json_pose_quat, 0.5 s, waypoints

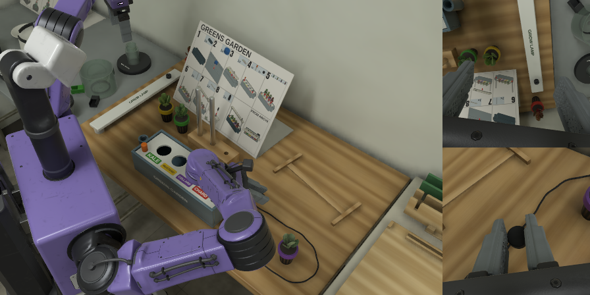R 515 -112 118, 71 -29 -64, -38 -93 -1, 23. L 352 470 359, 0 0 -100, 0 100 0, 94. Base. Camera 67 -749 1133, 31 61 -73, 89 -46 0
{"right": {"position": [0.515, -0.112, 0.118], "rotation": [0.078, 0.889, -0.176, 0.416], "gripper": 0.023}, "left": {"position": [0.352, 0.470, 0.359], "rotation": [0.000, 0.000, 1.000, 0.000], "gripper": 0.094}, "base": [0.000, 0.000, 0.000]}

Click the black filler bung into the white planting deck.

{"right": {"position": [0.413, -0.048, 0.141], "rotation": [0.135, 0.857, -0.295, 0.401], "gripper": 0.000}}
